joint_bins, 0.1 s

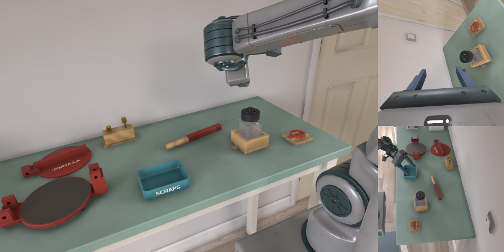R joints -4 -22 34 126 -54 70 -3, 378 69 292, 65 -61 -47, -48 16 -87, 76. Torso joints 428. Camera -192 439 494, 83 -30 -48, -38 -92 -8

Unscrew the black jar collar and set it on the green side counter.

134 129 122 127 140 117 157 176 128
